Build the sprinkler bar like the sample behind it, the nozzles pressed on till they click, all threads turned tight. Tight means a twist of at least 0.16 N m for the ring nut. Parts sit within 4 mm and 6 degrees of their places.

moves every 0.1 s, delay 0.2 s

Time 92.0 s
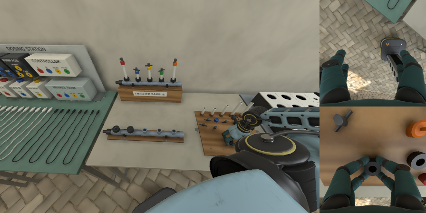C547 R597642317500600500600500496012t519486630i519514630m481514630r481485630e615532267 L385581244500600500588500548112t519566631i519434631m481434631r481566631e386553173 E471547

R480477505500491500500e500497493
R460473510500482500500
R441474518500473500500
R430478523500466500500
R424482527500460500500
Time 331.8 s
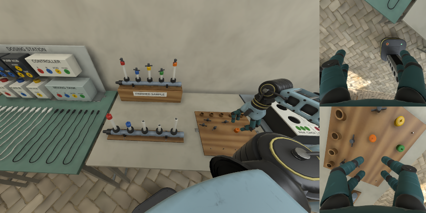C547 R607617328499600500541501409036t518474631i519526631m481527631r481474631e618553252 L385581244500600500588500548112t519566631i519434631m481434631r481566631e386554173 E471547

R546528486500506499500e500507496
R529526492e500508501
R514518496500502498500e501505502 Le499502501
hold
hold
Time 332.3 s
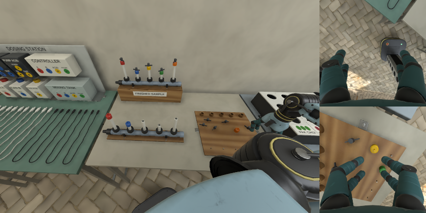C547 R629626320498600500532501405036t518474631i519526631m481527631r481474631e616554247 L385580244500600500587500548112t519566631i519434631m481434631r481566631e386554173 E471547

hold
R500500500500500500500
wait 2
R499506500
R499513500
R499522500
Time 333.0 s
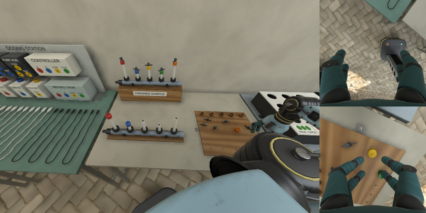C547 R632629319500600500531500405036t518474631i519526631m481527631r481474631e617554247 L385580244500600500587500548112t519566631i519434631m481434631r481566631e386553173 E471547

R499528500
R499526500e501508507
R499521500e501507506
R499512500500500500500e500505502
R500506499
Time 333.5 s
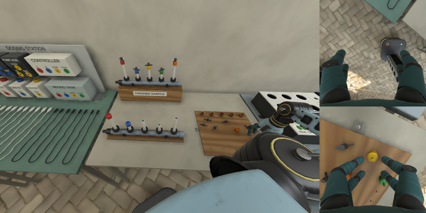C547 R631637319500600500531500405036t518474631i519526631m481527631r481474631e617556249 L385580244500600500587500548112t519566631i519434631m481434631r481566631e386553173 E471547

hold
Rt500506500i500495500m500494500r500506500
Rm500490500
Rt500506500i500495500m500495500r500506500
Rt500505500i500495500m500495500r500506500
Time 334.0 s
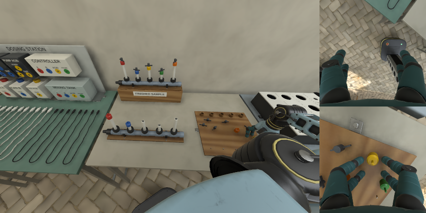C547 R631641319500600500531500405036t518474631i519526631m481527631r481474631e617558250 L385581244500600500587500548112t519566631i519434631m481434631r481566631e386553173 E471547

Ri500495500m500497500
Rt500507498i500490497m500490497r500510497
Rt500514494i500479491m500480491r500520491
Rt500516493i500476489m500478490r500522489
Rt500512495i500481492m500489495r500511495
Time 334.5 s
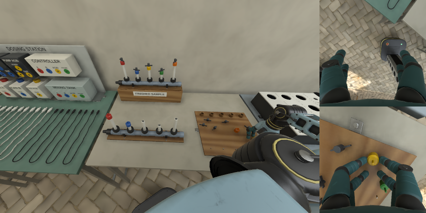C547 R631641319500600500531500405022t518482632i519520631m481518631r481483631e617558250 L385581244500600500587500548112t519566631i519434631m481434631r481566631e386553173 E471547

Rt500509497i500484494m500497499r500503499
Rt500507497i500487495m500499500r500501499
Rt500506498i500489496m500500501r500499500
Ri500490496m500501500r500499500
hold
Ri500489496r500501500
Rt500508497i500487495m500498499r500503499
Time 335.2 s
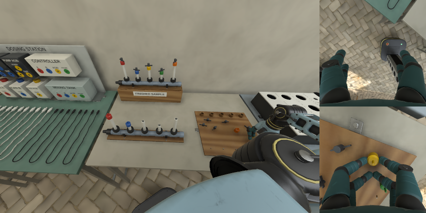C547 R631641319500600500531500405020t518483630i519519631m481507627r481492627e617558250 L385581244500600500587500548112t519566631i519434631m481434631r481566631e386553173 E471547

Rt500509497i500485495m500496499r500504498
R499500500m500496498r500504498
hold
Rm500497499r500503499
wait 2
R499493500t501515494i500476489m500488494r500512494
R499483500t501523489i500465480m500477485r500523485
R495463500t500525487i500463477m500476483r500524483e498490490 Le500500501
R490445499t500526487i500462477m500475483r500525483e498487487
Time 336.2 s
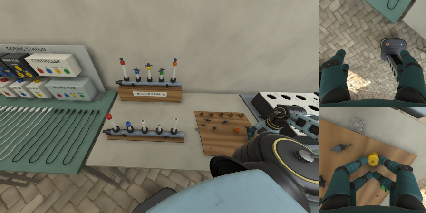C547 R631640320500600500531500405019t518483630i519518630m481506627r481494627e617557250 L385581244500600500587500548112t519566631i519434631m481434631r481566631e386553173 E471547

R478433500e497484486 Le500501500
R465429500t500525488e497484488 Le500501500
R450434502e498486493
R438442502e499490498
R429453503
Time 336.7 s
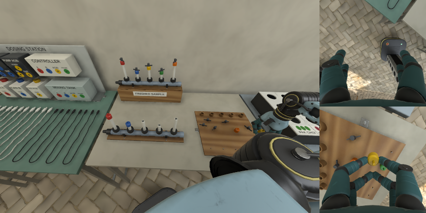C547 R625620320500600500530500405018t519484630i519518630m481505626r481495626e616552245 L385581244500600500587500548112t519566631i519434631m481434631r481566631e386554173 E471547

R423462502
R419470502
R416477502e506499534
R415483503e507502544
R414487503
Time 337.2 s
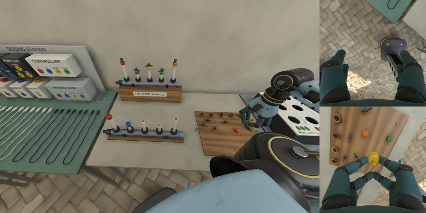C547 R598602322501600501530500405018t519484630i519518630m481505626r481495626e617549247 L385581244500600500587500548112t519566631i519434631m481434631r481566631e386554173 E471547

R413490503
R412493503
R412495502
R412497502
R411498502i501461476
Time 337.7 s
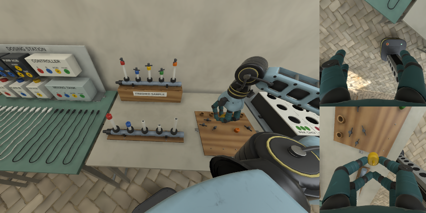C547 R568596323501600500530500405018t519484630i519518630m481505626r481495626e618548270 L385581244500600500587500548112t519566631i519434631m481434631r481566631e386554173 E471547

R411498502
R411498502
R411498502e427513578
R411498501
R411497501
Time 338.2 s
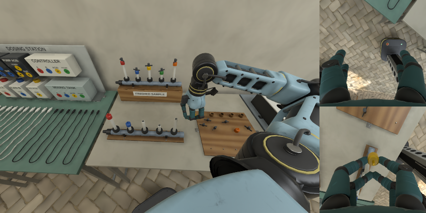C547 R531595325501600500531500405018t519484630i519518630m481505626r481495626e603553306 L385581244500600500588500548112t519566631i519434631m481434631r481566631e386554173 E471547

R411498501
R413500501
R420506501
R430512501
R449518500
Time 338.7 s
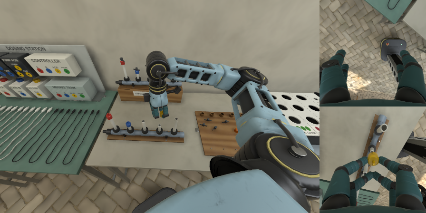C547 R496594326501600499531499405018t519484630i519518630m481505626r481495626e570556328 L385581244500600500587500548112t519566631i519434631m481434631r481566631e386554173 E471547

R468520500
R484516500
R494509500
hold
hold
